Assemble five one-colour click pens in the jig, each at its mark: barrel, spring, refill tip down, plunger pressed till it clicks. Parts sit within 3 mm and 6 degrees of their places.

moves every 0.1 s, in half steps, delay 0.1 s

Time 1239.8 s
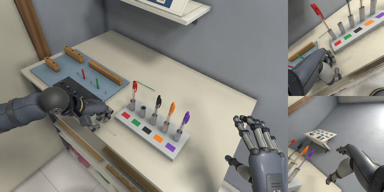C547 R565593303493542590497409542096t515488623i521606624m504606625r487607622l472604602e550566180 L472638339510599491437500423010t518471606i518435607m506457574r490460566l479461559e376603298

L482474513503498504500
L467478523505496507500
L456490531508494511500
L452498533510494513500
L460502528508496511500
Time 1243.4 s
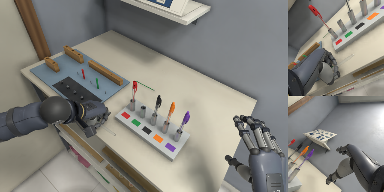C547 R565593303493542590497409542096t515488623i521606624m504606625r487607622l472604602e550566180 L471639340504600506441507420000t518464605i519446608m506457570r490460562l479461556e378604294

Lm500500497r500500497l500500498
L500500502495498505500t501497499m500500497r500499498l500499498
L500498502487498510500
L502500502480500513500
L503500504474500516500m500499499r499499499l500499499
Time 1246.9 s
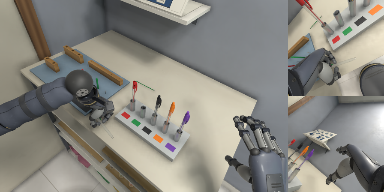C547 R565593303493542590497409542096t515488623i521606624m504606625r487607622l472604602e550566180 L471637339480594472445466424005t518467606i518437608m507456567r490459560l478459554e394604305

L474484516517500489500i500502499m500500504r500501504
L463484522520500485500i500506498m500500503r500500502l500500502
L455486527522500483500r500500502
L454488529522500485500r500500501
L460488528522500487500i500501500e430484490
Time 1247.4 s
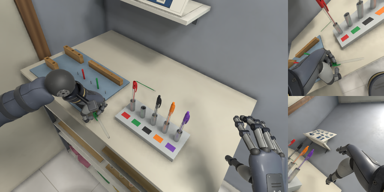C547 R565593303493542590497409542096t515488623i521606624m504606625r487607622l472604602e550566180 L464633345491599487442485420009t518470607i518435608m507456574r490460565l478461559e381603303

L471490520517500489500
L480494513509500493500
L491498505505500495500
hold
hold
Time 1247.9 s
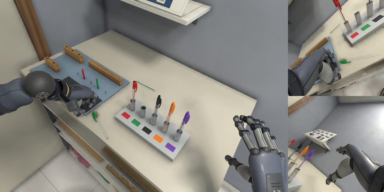C547 R565593303493542590497409542096t515488623i521606624m504606625r487607622l472604602e550566180 L457631350500600500441500419008t518470607i518436608m507456574r490460566l478461559e369600301

L506502497498504500500t500501500i500499500
L511504492496508499500
L517506489495514497500
L522508485495518497500
L526510482493522497500
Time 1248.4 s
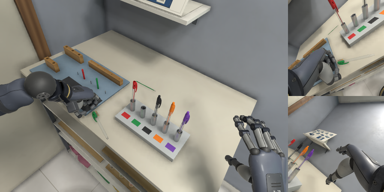C547 R565593303493542590497409542096t515488623i521606624m504606625r487607622l472604602e550566180 L459632349501600498437499423010t518470607i518435608m507456574r490460566l478461559e369599302

L528510482493524495500
L528510482493524495500
L528510482493522495500
L524510482493520495500
L518510485495518495500
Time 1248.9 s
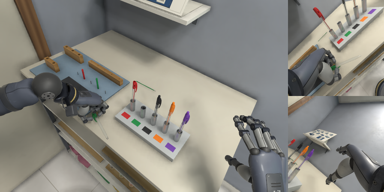C547 R565593303493542590497409542096t515488623i521606624m504606625r487607622l472604602e550566180 L466635344504600492422498438010t518470607i518435608m507456574r490460566l478461559e370599307

L513512490497514496500
L507514495
L506516497498502500500
L502518498
L500512500
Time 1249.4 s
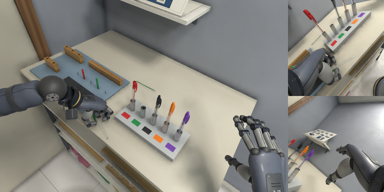C547 R565593303493542590497409542096t515488623i521606624m504606625r487607622l472604602e550566180 L470638341505599489416498446010t518470607i518435608m507456574r490460566l478461559e371598308

hold
hold
Lt500496500i500504501
Lt500495500
Li500505500
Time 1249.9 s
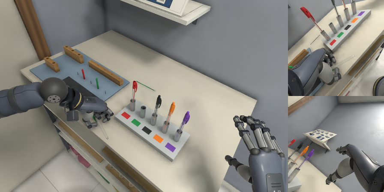C547 R565593303493542590497409542096t515488623i521606624m504606625r487607622l472604602e550566180 L470640341505599488416498446007t518469607i518437608m507456574r490460566l478461559e371598308

Li501505500
Lt500499500i501505500
Lt500499500i501505500
Lt500502500i499500500
Lt500500499i500501499m500500499r500500499
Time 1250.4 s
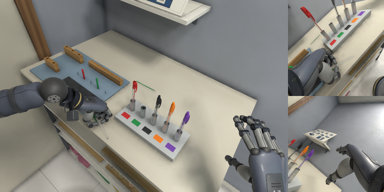C547 R565593303493542590497409542096t515488623i521606624m504606625r487607622l472604602e550566180 L470640341505599488416498446001t518465607i519443608m507456574r490460566l478461559e371598308

Lt500498498i500502498m500500497r500500497l501500497
hold
Lt500497499i500503499m500500497r500500497
Lm500500497r500500497l500500498
Lm500500497l500500498
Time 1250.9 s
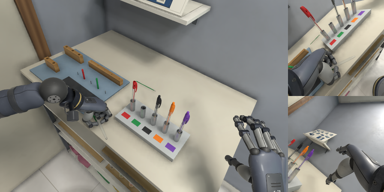C547 R565593303493542590497409542096t515488623i521606624m504606625r487607622l472604602e550566180 L470640341505599488416498446000t517465605i519444607m507456570r490460562l479461556e371598308

Lt501497499i501503499m500500497r500500497l500499498
L500498500m500500497l500499498
L500496500m500500497r500499498
L500494498t500496499i500503499l500499498
L498492498r500499499
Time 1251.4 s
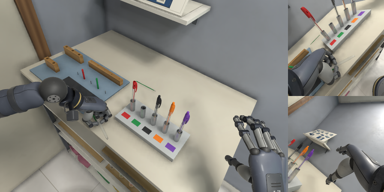C547 R565593303493542590497409542096t515488623i521606624m504606625r487607622l472604602e550566180 L470639341505599488416498446000t518463605i519446606m507456565r490459559l478459553e371598308

L497492496i500502500r500499499
L497494496r500499499
Lt500497499r500499499
Li500503499
hold
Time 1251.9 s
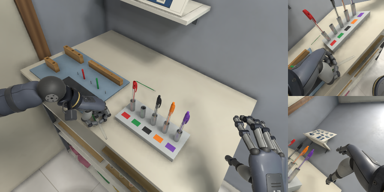C547 R565593303493542590497409542096t515488623i521606624m504606625r487607622l472604602e550566180 L469638340505599488416498446000t518463606i519447607m507456565r490458557l478459552e371598308

Li501503499
L500500498
L499500494502496500500t501497499
L500500488502492500500i500504498
L502500484502490502500
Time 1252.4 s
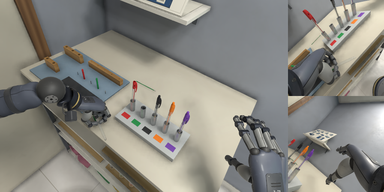C547 R565593303493542590497409542096t515488623i521606624m504606625r487607622l472604602e550566180 L469638339505599489417498444000t518463606i520447608m507456565r490458557l478459552e370598307

L504500483502490502500
L508500485500490500500
L510500488500488500500
L513500490500488500500
L513498490500490500500
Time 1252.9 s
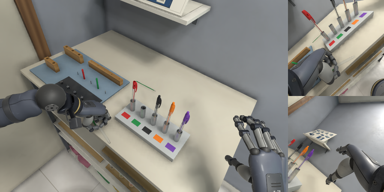C547 R565593303493542590497409542096t515488623i521606624m504606625r487607622l472604602e550566180 L471638336505599491423498436000t518463606i519447608m507456565r490458557l478459552e373601301

L513500490500490500500
L513500490500490500500
L509504491500492500500
L505504495
L502504498500498502500
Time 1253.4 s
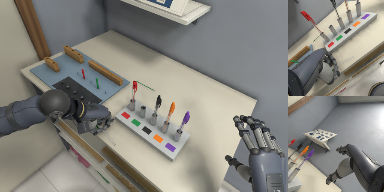C547 R565593303493542590497409542096t515488623i521606624m504606625r487607622l472604602e550566180 L474638333506599491429498430000t518463606i519447608m507456565r490458557l478459552e378603296

hold
hold
Lt500497499i500503499
Lt500499500i500501500
Lt500501500i500499500
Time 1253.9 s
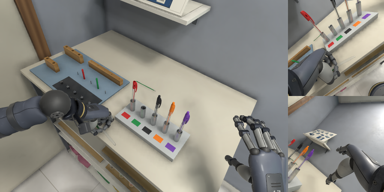C547 R565593303493542590497409542096t515488623i521606624m504606625r487607622l472604602e550566180 L474638333506599491429498430000t518463606i519447608m507456565r490458557l478459552e378604296

Lt500503500i500498500
Li500497500
hold
Lt500502500i499497500
Lt500501500i499495500m500500503r500501502l500501502
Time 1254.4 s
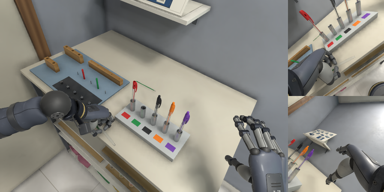C547 R565593303493542590497409542096t515488623i521606624m504606625r487607622l472604602e550566180 L474639333505599491429498430001t517466606i519444608m507456565r490458557l478459552e378604296

Lm500500506r500501504l500500503
Lm500500506l500501504
Lt500502500i500497500m499500505l500501502
Li500498500m499501503r500500502l501502504
Lt500504501i499497500m500500502
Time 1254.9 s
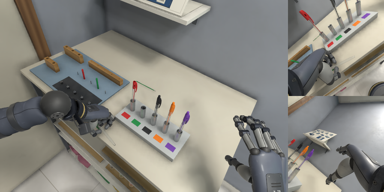C547 R565593303493542590497409542096t515488623i521606624m504606625r487607622l472604602e550566180 L474639333505599491429498430005t517467606i518438608m506456572r490459561l478460556e378604296

Lm500500502r500500502
Lr500500502l500500502
Lt500501500r500500502
Lr500500502
hold
Lr500501501
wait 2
L498488500
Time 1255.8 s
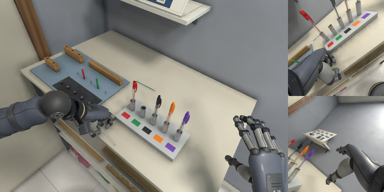C547 R565593303493542590497409542096t515488623i521606624m504606625r487607622l472604602e550566180 L474639333505599491429498430009t517471607i518435608m506457574r490460566l478461560e378604296

L495478505t500498500
L488474518500504498500t500497499i500503499m500500499r500500499l501500499
L483480533500510498500t500498500i500502500m500499500r499500500l501500500
L477488552500514498500t500499499i500502499m500500499l500500499
L473496565499516496500t500500501i500501500m500500501r500500501l500499500
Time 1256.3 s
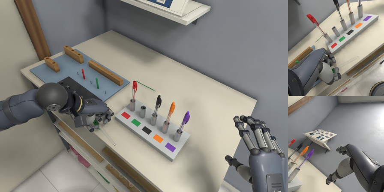C547 R565593303493542590497409542096t515488623i521606624m504606625r487607622l472604602e550566180 L471634338506599491426498433007t517468606i518437608m506456574r490460565l479461559e375601303

L471498567499518496500t500499499i500502499m500500499r500499500
L473498561500518498500t501497499i501504499m500500497r500500497l500500498
L479500548500512498500t500501500i500500501m500500501r500500501l500501500
L487500532500508498500t500501501i500499501m500500502r500500501
L494500515
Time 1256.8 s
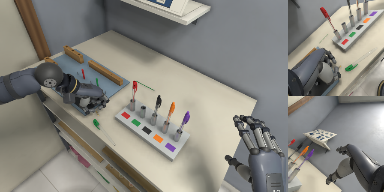C547 R565593303493542590497409542096t515488623i521606624m504606625r487607622l472604602e550566180 L465633353507599489417500444004t518467606i518439608m506457573r490460565l478461559e368595314

hold
hold
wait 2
L500502500500496500500
L500506500500492500500
L500508498502486500500
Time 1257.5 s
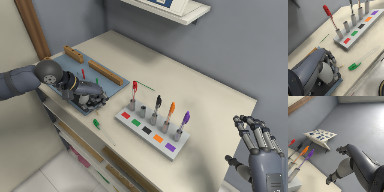C547 R565593303493542590497409542096t515488623i521606624m504606625r487607622l472604602e550566180 L465633354507599489417500444006t518468607i518438608m506457574r490460566l478461559e368595314

L500510498502484500500
L498512498500484500500
L498512500500482500500
L500512502500482500500
L500512500500486500500
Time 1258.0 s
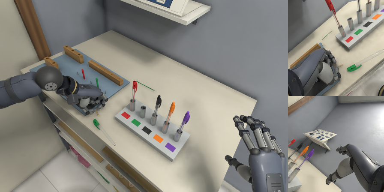C547 R565593303493542590497409542096t515488623i521606624m504606625r487607622l472604602e550566180 L464636354509599491426501433006t518468607i518438608m506457574r490460566l478461559e370598308

L500516498500492502500
L500518498
L500512500
hold
Ll500499501
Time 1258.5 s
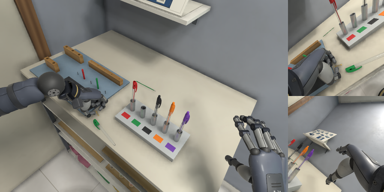C547 R565593303493542590497409542096t515488623i521606624m504606625r487607622l472604602e550566180 L465639354509599492431500428006t518468607i518438608m506457574r490460566l479462559e371599305

Lt500496500i500504500
Lt500495500i500505500
Li501505500
Li501505500
Li501505500
Lt500499500i500505500
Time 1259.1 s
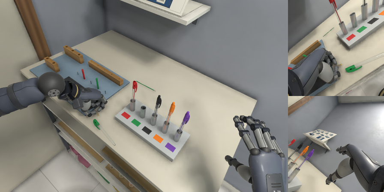C547 R565593303493542590497409542096t515488623i521606624m504606625r487607622l472604602e550566180 L465639354509599492431500428000t518463607i519444608m506457574r490460566l478461558e372599305

Lt500498500
Lt500501499i500501499
Lt500499498i500502498m500500498r500500499l501500500
Lm500500497r500500497l501500498
Lt500498499i500502499m500500497
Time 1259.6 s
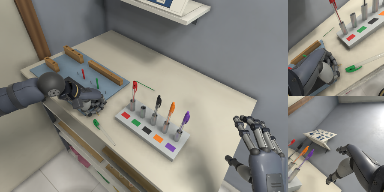C547 R565593303493542590497409542096t515488623i521606624m504606625r487607622l472604602e550566180 L465639354509599492431500428000t517463606i519448607m506457574r490460566l479461559e372599305

Lt500498500m500500497r500500497l500500498
Lm500500497
Lr500499498l500499499
hold
hold
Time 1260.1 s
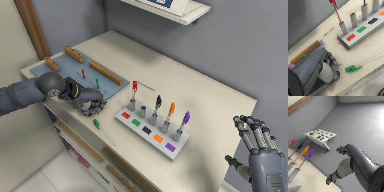C547 R565593303493542590497409542096t515488623i521606624m504606625r487607622l472604602e550566180 L465640354509599492431500428000t517463606i519448607m506456569r490459561l479460555e371599305

L500500500
L500496500
L500492500
L500490500
L500490500
L500490500
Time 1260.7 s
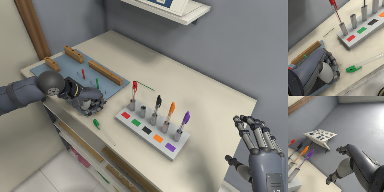C547 R565593303493542590497409542096t515488623i521606624m504606625r487607622l472604602e550566180 L465638354509599492431500428000t517462606i519448607m506456569r490459561l479460555e371599306

hold
hold
hold
L493502493500504500500
L487502484500508500500
L484502476500510498500
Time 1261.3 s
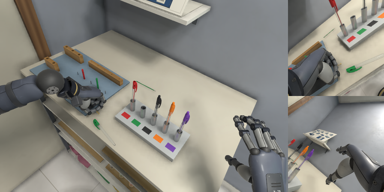C547 R565593303493542590497409542096t515488623i521606624m504606625r487607622l472604602e550566180 L464637354509599492430500429000t517462606i519448607m506456569r490459561l479460555e371599306

L484502476500510498500
L489506483
L497510490498502500500
hold
hold
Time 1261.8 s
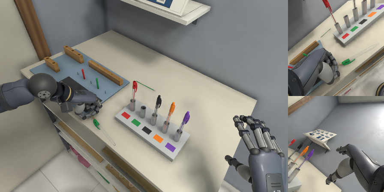C547 R565593303493542590497409542096t515488623i521606624m504606625r487607622l472604602e550566180 L461639349509599491426500433000t517462606i519448607m506456569r490459561l479460555e366597304

L500500500
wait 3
L500500498
hold
L500500498
L502500498
L503500495
L503500495
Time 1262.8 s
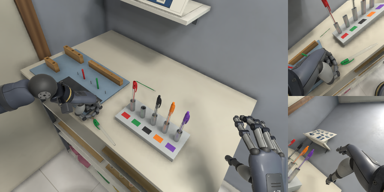C547 R565593303493542590497409542096t515488623i521606624m504606625r487607622l472604602e550566180 L461639348509599490425500433000t517462606i519448607m506456569r490459561l479460555e366597304

L504500497
L504500497
L502500498
L502500498
hold
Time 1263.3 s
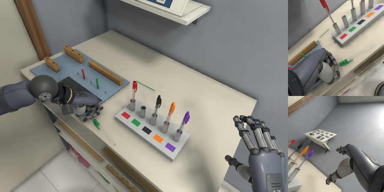C547 R565593303493542590497409542096t515488623i521606624m504606625r487607622l472604602e550566180 L462639347509599490425500433000t517462606i519448607m506456569r490459561l479460555e366598303

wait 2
L500498500
hold
L502498498
hold
L504500497
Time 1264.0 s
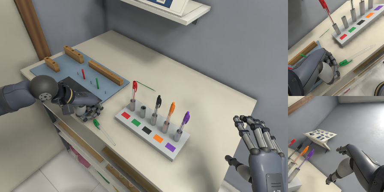C547 R565593303493542590497409542096t515488623i521606624m504606625r487607622l472604602e550566180 L463639347509599490425500433000t517462606i519448607m506456569r490459561l479460555e367598303

L504500497
L503500495
hold
L501500496t501498498i500501500r500500499l500500499
hold
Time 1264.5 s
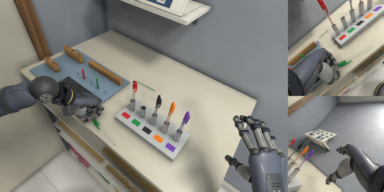C547 R565593303493542590497409542096t515488623i521606624m504606625r487607622l472604602e550566180 L463639346509599491425500433000t517462606i519448607m506456569r490459561l479460555e367598303

hold
hold
Lt500499500
Lt500500501i500499500
Lt500502500i500498500
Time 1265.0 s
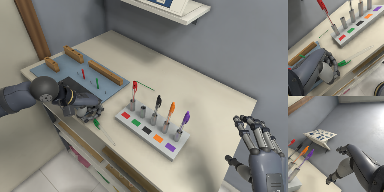C547 R565593303493542590497409542096t515488623i521606624m504606625r487607622l472604602e550566180 L463639346509599490425500433000t518461605i519448608m506456569r490459561l478460554e367599303

Lt500504500i500495500
Lt500504500i499493500m500500502r500500502l500500502
Lt500502501m500501503r500501504
Lm500501503r500501504
Lm500500502r500500502l500500502
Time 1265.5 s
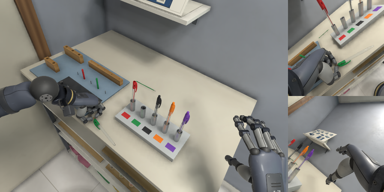C547 R565593303493542590497409542096t515488623i521606624m504606625r487607622l472604602e550566180 L463639346509599490425500433001t518465606i518441608m506457571r490460564l478460556e367599303

Lm500500502r500500502
Lm500499502
Ll501500501
Ll501501502
Ll500501501
Lt500503501i500498500l500501501
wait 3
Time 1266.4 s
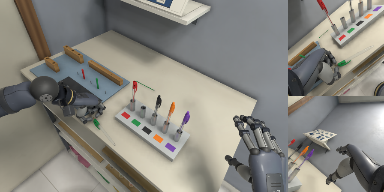C547 R565593303493542590497409542096t515488623i521606624m504606625r487607622l472604602e550566180 L463639346509599490425500433004t518467607i518439608m507456574r490460566l478461560e367599303

hold
L502488498t499503500i499497500
L505478493
L517482481
L531492465502502502500t500501500
L542498455
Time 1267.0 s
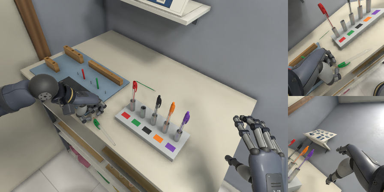C547 R565593303493542590497409542096t515488623i521606624m504606625r487607622l472604602e550566180 L465636344509599490425500433009t517471607i518436608m507456574r490460566l478461560e369599303

L542500453
L533504463500500502500
L521510477
L510516488
L503518495
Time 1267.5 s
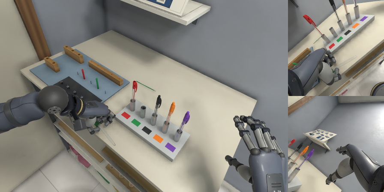C547 R565593303493542590497409542096t515488623i521606624m504606625r487607622l472604602e550566180 L474636334507599492425500434010t517471607i518436608m507456574r490460566l478461560e377603297

L500512500
hold
hold
Lt500496500i500504500
Lt501495500i501505500
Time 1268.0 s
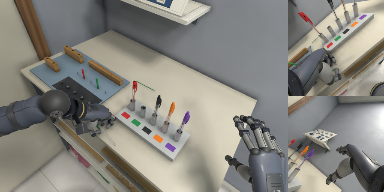C547 R565593303493542590497409542096t515488623i521606624m504606625r487607622l472604602e550566180 L475639334507599491425500434009t517470607i518436608m507456574r490460566l478461560e377603296

Lt500495500i500505500
Li501505500
Li501505500
Lt500499500i501505500
Lt500498500i500505500
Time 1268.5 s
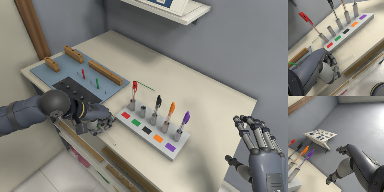C547 R565593303493542590497409542096t515488623i521606624m504606625r487607622l472604602e550566180 L474639334507599492425500434000t517465607i519444608m507456574r490460566l478461560e377603296

Lt500500499i500501499
Lt501498497i501503497m500500498r500500498l501500498
Lm500500497r500500497
Lt500496498i500504498m500500497r500500497l501500497
Lt500496499i500504499m500500497r500500497
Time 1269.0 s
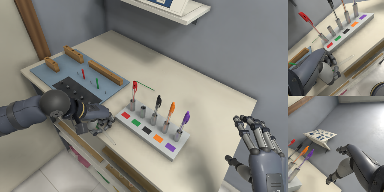C547 R565593303493542590497409542096t515488623i521606624m504606625r487607622l472604602e550566180 L474639334507599491425500434000t518465606i519445607m507456572r490460564l479461558e377603296

Lm500500497r500500497l500500497
Lm500500497r500500497
hold
Lm500500497r500499498l500499498
hold
